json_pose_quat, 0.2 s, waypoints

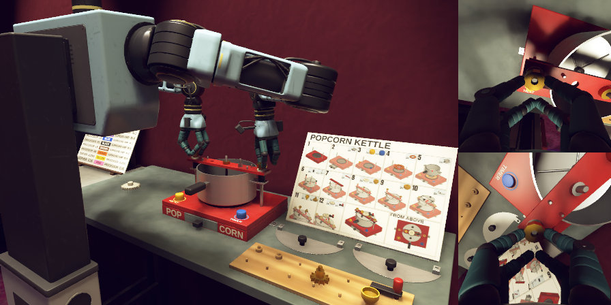R 477 -212 1017, 4 -7 -100, 73 69 -1, 25, tips 18 -20 131, 19 20 131, -19 8 127, -19 -8 127. L 448 67 1016, -8 -2 -100, 23 -97 0, 25, tips 19 20 131, 19 -21 131, -19 -5 127, -19 8 127. Base. Camera -400 -687 1301, 79 56 -25, 57 -82 -1
{"right": {"position": [0.477, -0.212, 1.017], "rotation": [0.033, 0.394, 0.918, -0.022], "gripper": 0.025, "thumb": [0.018, -0.020, 0.131], "index": [0.019, 0.020, 0.131], "middle": [-0.019, 0.008, 0.127], "ring": [-0.019, -0.008, 0.127]}, "left": {"position": [0.448, 0.067, 1.016], "rotation": [0.004, 0.992, 0.116, -0.041], "gripper": 0.025, "thumb": [0.019, 0.020, 0.131], "index": [0.019, -0.021, 0.131], "middle": [-0.019, -0.005, 0.127], "ring": [-0.019, 0.008, 0.127]}, "base": [0.000, 0.000, 0.000]}

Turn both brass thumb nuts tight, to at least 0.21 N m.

{"right": {"position": [0.466, -0.216, 1.016], "rotation": [0.023, 0.674, 0.737, -0.032], "gripper": 0.009, "thumb": [0.018, -0.010, 0.128], "index": [0.019, 0.006, 0.126], "middle": [-0.019, 0.006, 0.126], "ring": [-0.019, -0.006, 0.126]}, "left": {"position": [0.449, 0.078, 1.016], "rotation": [-0.010, 0.975, -0.217, -0.041], "gripper": 0.010, "thumb": [0.019, 0.009, 0.126], "index": [0.019, -0.003, 0.125], "middle": [-0.019, -0.003, 0.126], "ring": [-0.019, 0.005, 0.126]}}
